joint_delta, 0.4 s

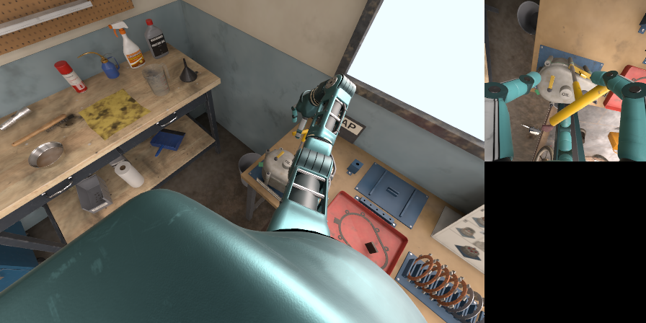R joints -20 53 54 32 -84 126, 617 260 282, 0 -1 -100, -22 -98 1, 81, tips 0 -49 153, 44 25 152, -41 24 152. Torso joints 829. Base. Camera 78 49 889, 36 37 -86, 72 -69 0

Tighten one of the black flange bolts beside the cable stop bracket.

R505526505531432457496t500501500i516509499m520488496 B500500500
